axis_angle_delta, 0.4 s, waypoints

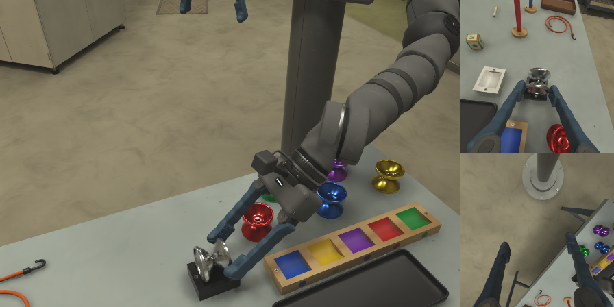R 391 -142 1067, 0 0 -100, 0 100 0, 124. L 820 89 854, 53 -48 -70, -67 -74 0, 54. Camera 1194 268 1360, -72 -34 -60, -42 91 -1

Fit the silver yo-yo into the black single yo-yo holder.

left position: 0.0 0.0 -0.9; rotation: 0.99 -0.05 -0.11 0.5; gripper: 4.2
